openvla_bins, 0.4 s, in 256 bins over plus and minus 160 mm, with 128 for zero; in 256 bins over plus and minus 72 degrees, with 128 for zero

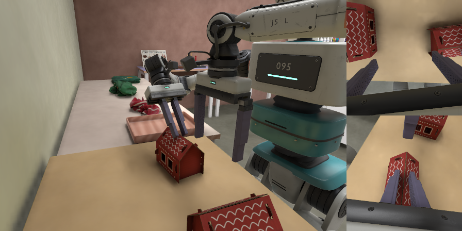R 20 54 659, 32 90 -31, -87 15 -48, 22. L 106 68 517, -1 94 33, -51 -29 81, 128. Base. Camera 394, 1 -94 -33

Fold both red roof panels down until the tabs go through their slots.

126 119 129 128 128 128 89 131 126 127 128 128 128 255 128 128 128
